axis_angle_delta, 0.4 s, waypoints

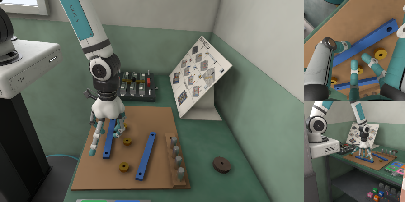R 443 -55 38, 0 0 -100, 99 14 0, 35, tips 0 -25 147, 112 -36 129, 15 20 147, -15 21 146, -113 -37 129. Base. Camera 601 -517 502, -3 83 -56, 99 9 8

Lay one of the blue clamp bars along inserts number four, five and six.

position: 0.0 0.0 -1.7; rotation: 0.09 -0.24 0.97 0.5; gripper: 3.6; thumb: 0.0 0.0 0.0; index: 0.0 0.0 0.0; middle: 0.0 0.1 0.0; ring: -0.1 0.1 0.0; little: 0.0 0.0 0.0
base: -0.1 0.0 0.0
